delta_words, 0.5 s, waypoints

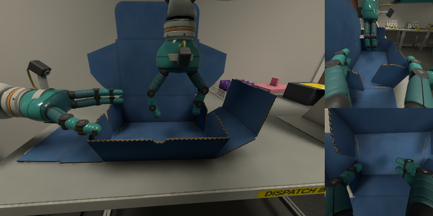R 33 130 273, 0 100 -5, -100 0 -6, 78, tips 0 -49 146, 12 46 146, -12 47 146. L -114 112 239, 99 10 4, 4 1 -100, 126, tips 0 74 146, 12 -73 146, -12 -74 146. Base. Head 0 25. Camera 1064, 0 42 91, 100 0 0

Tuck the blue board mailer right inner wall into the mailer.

R left 8 up 26 near 94 tipnear 5 close 6t500502500i500499500m500498500 L left 1 down 10 away 1 tipnear 3t500501500i500500500m500494497 E500500
